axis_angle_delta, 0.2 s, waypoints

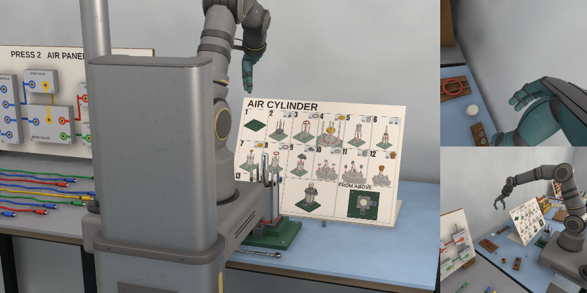R 566 67 1077, -6 -2 -100, 92 39 -7, 46, tips 12 10 104, 17 69 105, 4 68 105. Base. Camera -1120 -491 1414, 90 34 -27, 35 -94 -2

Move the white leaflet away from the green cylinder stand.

position: -2.2 -8.0 1.6; rotation: -0.08 0.24 -0.97 8.8; thumb: 0.0 0.1 -0.1; index: 0.0 0.0 0.0; middle: 0.0 0.0 0.0
base: 0.0 0.0 0.0
